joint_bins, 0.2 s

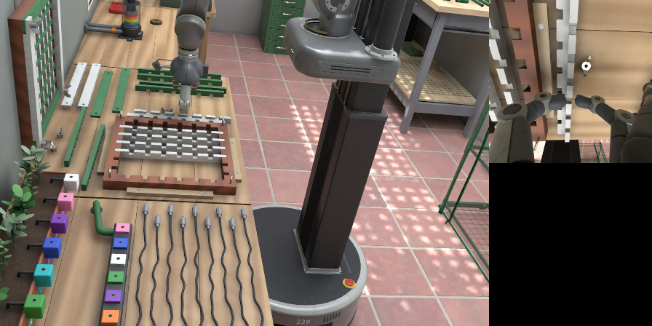R joints 1 44 -3 128 -3 9 86, 450 -35 823, 0 -3 -100, -3 -100 3, 13, tips 0 -19 157, 30 124 157, 0 17 160, -30 124 157. Torso joints 849. Base. Camera 512 1468 1600, -16 -83 -54, -99 10 13

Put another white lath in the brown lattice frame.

127 130 128 128 129 127 129 23 128 128 128 128 128 128 128 128 128 128 128 128 128 128 128 128
